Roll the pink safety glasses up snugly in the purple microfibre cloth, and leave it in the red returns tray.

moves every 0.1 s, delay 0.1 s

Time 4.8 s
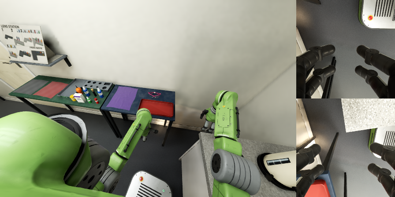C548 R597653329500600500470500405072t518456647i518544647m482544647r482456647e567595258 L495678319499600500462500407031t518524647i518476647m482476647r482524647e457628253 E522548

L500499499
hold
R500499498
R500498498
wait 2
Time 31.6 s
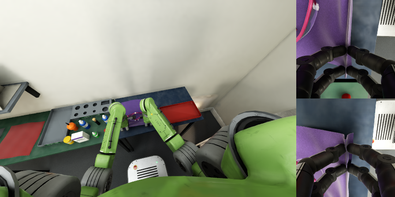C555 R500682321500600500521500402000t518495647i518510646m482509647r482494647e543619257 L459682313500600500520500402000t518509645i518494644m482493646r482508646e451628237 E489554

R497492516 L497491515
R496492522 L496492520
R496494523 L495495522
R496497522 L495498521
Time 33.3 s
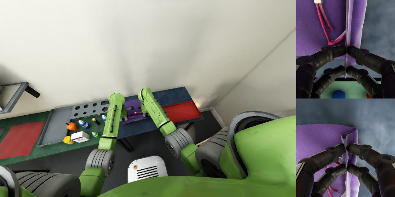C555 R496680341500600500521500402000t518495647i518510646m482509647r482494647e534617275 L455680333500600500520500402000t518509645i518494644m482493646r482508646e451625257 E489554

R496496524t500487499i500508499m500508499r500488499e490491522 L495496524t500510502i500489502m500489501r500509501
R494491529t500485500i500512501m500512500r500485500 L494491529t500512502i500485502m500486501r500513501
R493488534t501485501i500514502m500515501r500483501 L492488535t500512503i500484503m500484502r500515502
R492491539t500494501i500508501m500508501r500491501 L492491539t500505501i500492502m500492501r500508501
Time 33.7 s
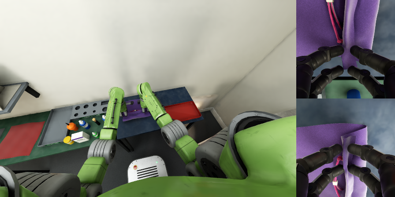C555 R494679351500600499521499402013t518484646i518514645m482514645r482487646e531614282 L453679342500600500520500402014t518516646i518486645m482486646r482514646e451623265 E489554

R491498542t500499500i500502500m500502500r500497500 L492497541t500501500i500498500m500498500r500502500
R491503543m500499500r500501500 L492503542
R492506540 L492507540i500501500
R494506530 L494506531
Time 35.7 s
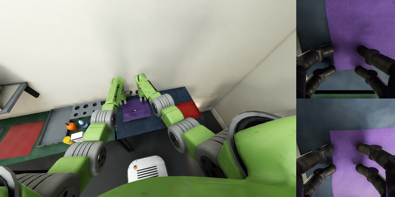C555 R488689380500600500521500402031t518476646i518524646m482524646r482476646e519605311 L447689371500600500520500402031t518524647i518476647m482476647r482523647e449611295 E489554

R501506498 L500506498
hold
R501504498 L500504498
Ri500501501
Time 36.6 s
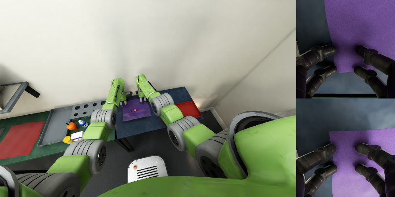C555 R488691381499600500521500402025t518480646i518521646m482521647r482479647e519605314 L447691372500600501520501402025t518520646i518479646m482480647r482521646e449611297 E489554

Rt500504500i500495500m500495500r500505500 Lt500496500i500504501m500505500r500497501
Rt500504500m500495500r500505500 Lt500496500m500505500r500497501
Rt500504500i500496500m500496500r500504500 Lt500496501i500504501m500505500r500497501
Rt500504500i500496500m500496500r500504500 Lt500496500i500504500m500505500r500496500
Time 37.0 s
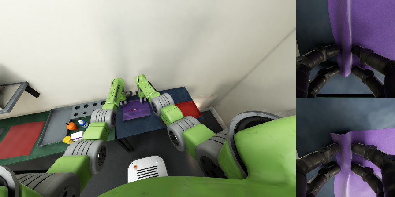C555 R488691381499600500521500402014t518485646i518515646m482515646r482485646e519605313 L447691372500600501520501402014t518515646i518484646m482486647r482516646e449611297 E489554

Rt500504501i500497501m500496501r500504501 Lt500495500i500505500m500505500r500496500
Rt500504501i500497501m500496501r500504501 Lt500495500i500504500m500505500r500496500
Rt500504500i500496500m500496500r500504500 Li500504500m500505500r500496500
Rt500506500i500495500m500494500r500506500 Lt500499500i500505500m500505500r500496500
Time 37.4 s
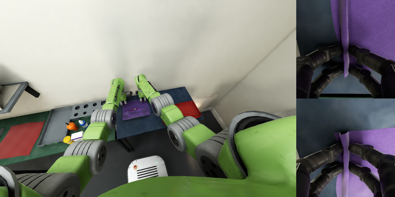C555 R488691381499600501521501402006t518490647i518512647m482512647r482489647e519605313 L447691372500600501520501402006t518510647i518488646m482491647r482512646e449611297 E489554

Rt500506500i500495500m500499500r500502500 Li500501500m500505500r500496501
Rt500505500i500495500 Lm500506500r500496501
Rt500506499i500494499r500501499 Lr500494500
Rt500507497i500492497m500491497r500508497 Lt500490496i500513495m500513493r500488494
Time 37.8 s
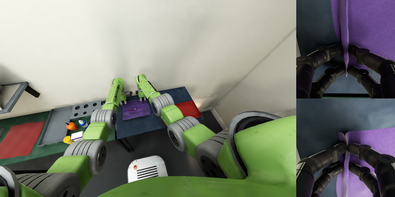C555 R488690381499600501521501402000t518494648i518509647m482512648r482489648e519605314 L447690373500600501520501402007t518511647i518488647m482494648r482510647e449611297 E489554

Rt500515492i500480490m500479490r500521490 Lt500482492i500525488m500525485r500476487
Rt500523486i500469481m500468482r500531482 Lt500476487i500534480m500534477r500467479
R502501496t500525485i500466479m500466480r500534480e501505497 L500500496i500532481
R503493494r500530482e503508493 L501492494i500529483
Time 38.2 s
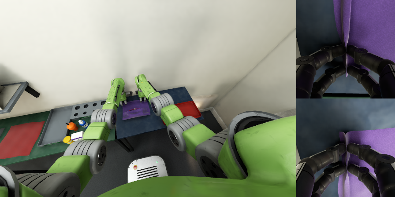C555 R488691381500600501521501402000t518495647i518509647m482509646r482494645e519605313 L447691372499600501520501402000t518507646i518493645m482494647r482510647e449611297 E489554

R502484493e504505492 L501484494e500503493
R502478492 L502478493
R502478491 L502478492
R502481493 L502480494
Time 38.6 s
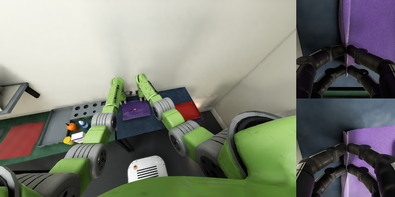C555 R489686378500600500521500402000t518495647i518509647m482508646r482494645e521609308 L447686369500600500520500402000t518507646i518493645m482494647r482509647e449614291 E489554

R501488496 L501487496
R500495498
hold
hold
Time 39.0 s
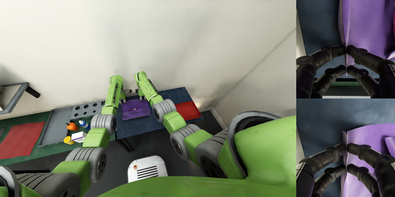C555 R489681377500600500521500402000t518495647i518509647m482508646r482494645e521609307 L447681369500600500520500402000t518507646i518493645m482494647r482509647e449614291 E489554

hold
R501499498
hold
R501499498 L501498497
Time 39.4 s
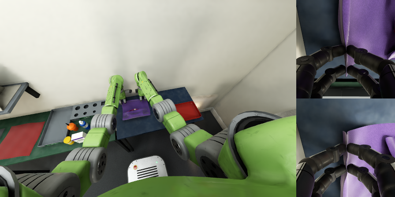C555 R489681377500600500521500402000t518495647i518509647m482508646r482494645e521608306 L447681368500600500520500402000t518507646i518493645m482494647r482509647e449614291 E489554

hold
hold
hold
hold
hold
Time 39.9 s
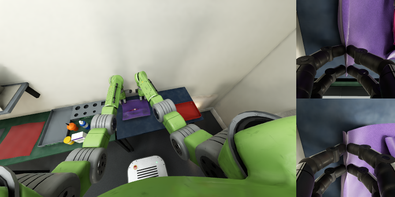C555 R489681377500600500521500402000t518495647i518509647m482508646r482494645e521609306 L448681368500600500520500402000t518507646i518493645m482494647r482509647e449614290 E489554

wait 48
R502493490503501500500 L502493490503500500500
R504485482506501501500 L504486482506500501500
R506480473509500502500 L506481473508500502500
R507478468511499502500 L507478467510500502500
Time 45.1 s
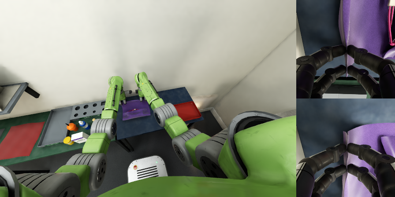C555 R490678373499600504520504402000t518495647i518509647m482508646r482494645e524612299 L448678364499600505520505402000t518507646i518493645m482494647r482509647e450617283 E489554

R507484465512500502500 L507483465512500503500
R507491466514500503500e521518449 L507491466514500503500
R507500467516500503500e524518446 L507499467516500503500
R506505468516500503500 L506505468516500504500
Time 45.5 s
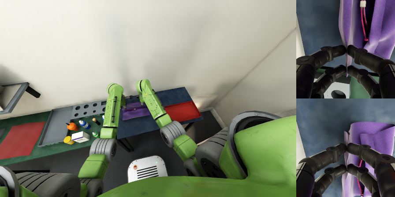C555 R493671359494596527519527406000t518495647i518509647m482508646r482494646e535623273 L451671351495596526520527406000t518507646i518493645m482494647r482509647e452630256 E489554

R506509468516500503500 L506509468516500504500
R506510469516500503500 L506511469516500504500
R506513470515500503500 L506513470515500503500
R506514472514500503500 L506514471514500503500
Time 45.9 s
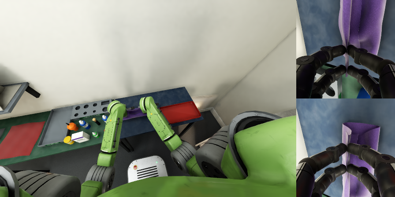C555 R495674348491588546518547414000t518495647i518509647m482508646r482494646e544628256 L454674339490588546518547413000t518507646i518492645m482494647r482509646e451635236 E489554

R506515473513500503500 L506516472513500503500
R505516474513500503500 L505516474513500503500r500468481
R504518479513500503500 L504518479514500503500
R503520486513499503500 L503519485513500503500
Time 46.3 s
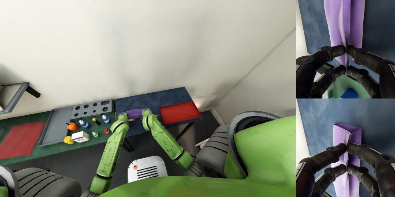C555 R497681336487575565515566426000t518495647i518509647m482508646r482494646e560631239 L456680327486576564515566426000t518507646i518492645m482494648r482509646e444636211 E489554

R502519494511499503500 L501519494511500502500
R500516500508500502500 L500517500509500501500
R499510501505500501500 L499510501505501501500
R500504500 L500504501
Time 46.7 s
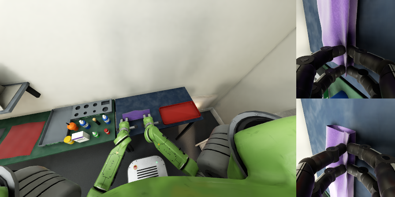C555 R498687335485565574513576436000t518495647i518509647m482508646r482494646e563633237 L456687326484565574514576436000t518507646i518492646m482494648r482509646e442636207 E489554

L500500500
hold
hold
hold
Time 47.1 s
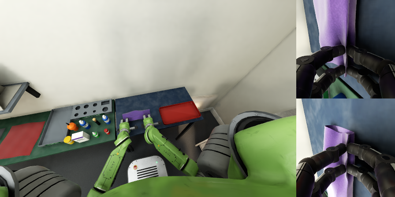C555 R498688334484564575513577437000t518495647i518509647m482508646r482494646e564633237 L456688326485564575513577437000t518507646i518492646m482494648r482509646e441636206 E489554

R500500501 L499501501
R500501502 L499501502
hold
hold
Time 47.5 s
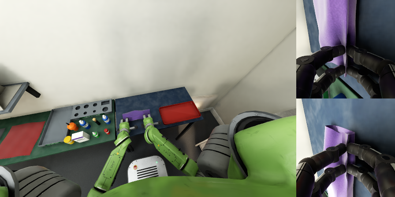C555 R498688335484564575513577437000t518495647i518509647m482508646r482494646e563634237 L456688326485564575513577437000t518507646i518492646m482494648r482509646e442636207 E489554

hold
hold
hold
R500500500
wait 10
Rt500524486i500467480m500470482r500529482 Lt500480488i500529483m500533478r500469481
Rt500515491i500477487m500479488r500520488 Lt500487492i500520489m500523485r500478488
Rt500497497i500497496m500499497r500501497 Lt500503498i500501497m500502495r500498497
Rt500484499i500512499m500513500r500486500 Lt500514501i500487501m500486499r500512501
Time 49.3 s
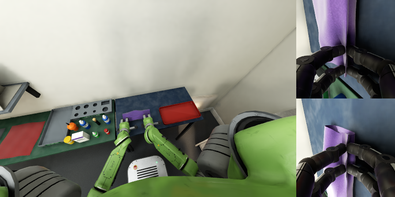C555 R498688335484564575513577437000t518495647i518509647m482508646r482493646e563634237 L456688326485564575513577437000t518507646i518492646m482493648r482509646e442636207 E489554

Rt500483500i500515500m500515501r500484501 Lt500515501i500484501m500484499r500515501
Rt500486501i500515502m500515502r500484502 Lt500513502i500485503m500484501r500515502
Rt500495500i500507501m500507501r500493501 Lt500504501i500493501m500493501r500507501
Li500498500
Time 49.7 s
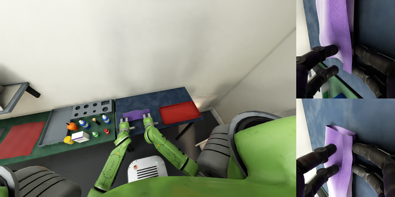C555 R498688335484564575513577437027t518477646i518520646m482520646r482478646e563634237 L456688326485564575513577437028t518523647i518478646m482478646r482520646e442636207 E489554

R501500498t500501500i500504501m500504501 L500500499t500499500r500504501
R502495493r500501500 L500497496
R502489489499500500500i500504501m500504501 L501494493r500505501
R499484490497500500500i500501500m500501500 L502490492r500503500
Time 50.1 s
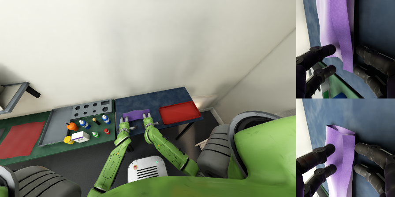C555 R498687334484564575513577437029t518478646i518523647m482523647r482477646e564633236 L456688325485565575513576437028t518522647i518477646m482477647r482521647e442636206 E489554

R496484494495500499500i500499500m500499500 L502489490r500500499
R494488499490500497500 L500489490r500498500
R492490504485500496500 L498490491498500500500
R490490508483500496500m500499500 L495490491495500499500r500499500
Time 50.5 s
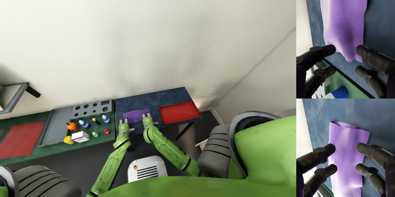C555 R497681331486571569514571431029t518478646i518523647m482523647r482478646e563631238 L456683321485564575513577437028t518522647i518477646m482477647r482523646e439634203 E489554

R489490509483500497500 L494490490493499498500
R488491509483500497500 L492489490491499498500
R488491509483500496500 L491488489490500498500
R489491509483500496500 L490488489490500498500
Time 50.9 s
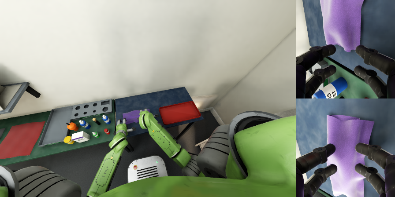C555 R492678334490588547518548414029t518478646i518523647m482522647r482478646e548629251 L454678316486573567515568428028t518522647i518477646m482477647r482522647e442631200 E489554

R489491509483500496500 L490489489490500498500
R489491509483500497500 L490489489490500498500
R489491509483500497500 L490489489490500498500e511500505
R489491509483500496500 L491491490491500498500e510504506
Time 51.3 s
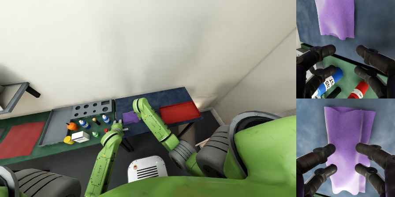C555 R487675337494596526520527406029t518478646i518523647m482522647r482478646e539625262 L450674312488581557517558420028t518522647i518477646m482477647r482522647e445630200 E489554

R490491509485500497500 L493493493493500499500
R492493506488500498500 L495494495495500499500
R495495503492501498500 L497496495496500500500
R498497501496500499500
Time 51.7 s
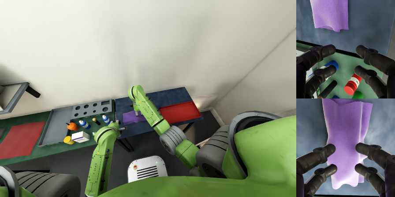C555 R483671340499600502521502402029t518478646i518523647m482522647r482478646e528617278 L446671307491588547518548414028t518522647i518477646m482477647r482522647e449630202 E489554

L500499498
hold
hold
hold
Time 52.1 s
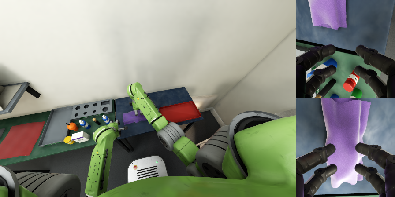C555 R482671341500600500521500402029t518478646i518523647m482522647r482478646e528617279 L446671307490588546517547414028t518522647i518477646m482477647r482522647e449630203 E489554

hold
R494506500t500494500i500505500m500506500r500494500
R487513500t500488500i500511500m500511500r500488500 L501499499
R485518500t500484500i500516500m500516500r500484500
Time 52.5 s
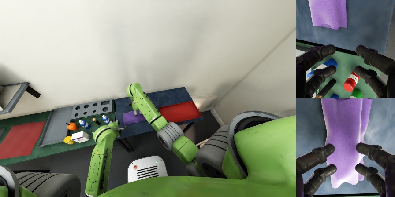C555 R480673341500600500521500402034t518475646i518525647m482525647r482475646e527617279 L446671307490588546517547414028t518522647i518477646m482477647r482522647e449630203 E489554

R486519499t500483500i500518500m500518500r500482500
R490519499t500483500i500519500m500519500r500482500
R495519499t500483500i500519500m500519500r500481500
R499519499t500485500i500516499m500516499r500484500
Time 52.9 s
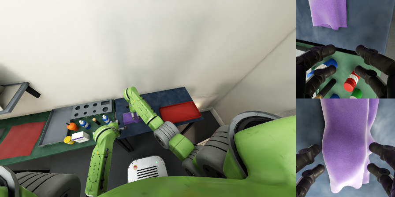C555 R475682341501600500521499402077t518453647i518546647m482546647r482454647e524619281 L446671307490588546517547414028t518522647i518477646m482477647r482522647e449630202 E489554

R501519499
R501517499
R501514500i500502500m500502500
R501508500
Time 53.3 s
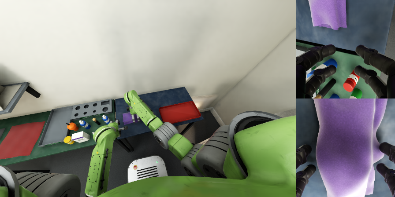C555 R475690341500600500521500402101t518441647i518559646m482559646r482442647e523622281 L446671307490588546517547414028t518522647i518477646m482477647r482522647e449630202 E489554

hold
hold
hold
hold
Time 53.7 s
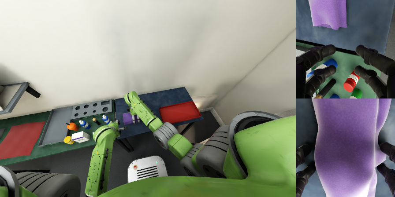C555 R475691341500600500521500402102t518441647i518559647m482559647r482441647e523623281 L446671307490588546517547414028t518522647i518477646m482477647r482522647e449630202 E489554

hold
Rt500507500i500494500m500494500r500505500
Rt500512500i500489500m500489500r500511500
Rt500512500i500488500m500488500r500511500
Ri500488500m500488500r500511500
Rt500503500i500488500m500488500r500512500
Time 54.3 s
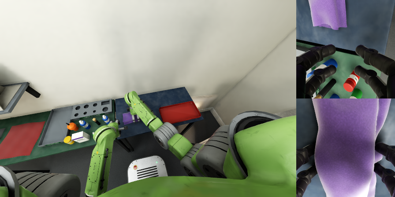C555 R475691341500600500521500402082t518452647i518550647m482550647r482450647e523623281 L446671307490588546517547414028t518522647i518477646m482477647r482522647e449630202 E489554

Rt500503500i500488500m500488500r500512500
Rt500505500i500495500m500495500r500510500
Rt500508500i500495500m500495500r500505500
Rt500510500i500496500m500496500r500504500
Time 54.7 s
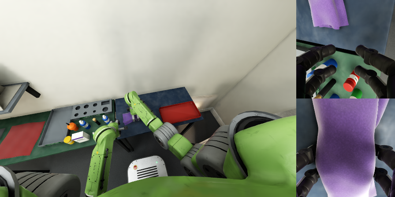C555 R475691341500600500521500402065t518457647i518538647m482538647r482463647e523623281 L446671307490588546517547414028t518522647i518477646m482477647r482522647e449630203 E489554

Rt500502499i500494499m500494499r500505499
Rt500506499i500487498m500488498r500511498
Rt500507499i500486498m500486498r500511498
hold
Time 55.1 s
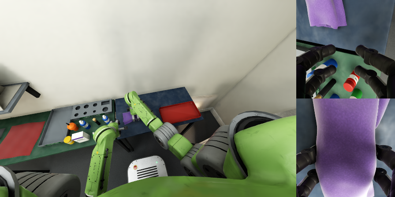C555 R475691341500600500521500402060t518459646i518535646m482535646r482469646e523623281 L446671307490588546517547414028t518522647i518477646m482477647r482522647e449630202 E489554

Ri500488498
R500493499t500508499m500488498r500508499
R500483499
R501474499t500508499i500489498m500488498r500507499
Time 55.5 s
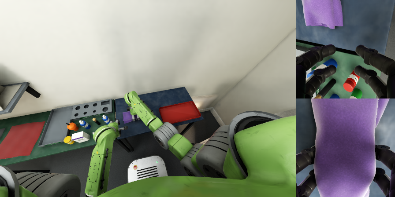C555 R475690341500600500521500402056t518461646i518533646m482533646r482472645e523623281 L446671307490588546517547414028t518522647i518477646m482477647r482522647e449630202 E489554

R501469499i500488498r500507499
R505470500t500508500
R513473501m500489498
R527481502e512491496 Le500501500
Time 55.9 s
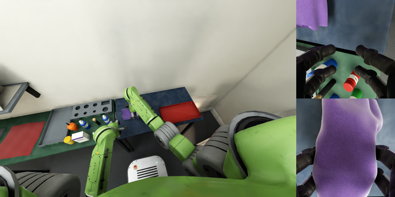C555 R476678341500600501521501402054t518462646i518533646m482531646r482474645e524619281 L446671307490588546517547414028t518522647i518477646m482477647r482522647e449630202 E489554

R540490504t500508499e518495493 Le500502500
R548497506e521499491 Le500502500
R550500506t500507499m500491498
R550501505i500489499m500492499r500503500
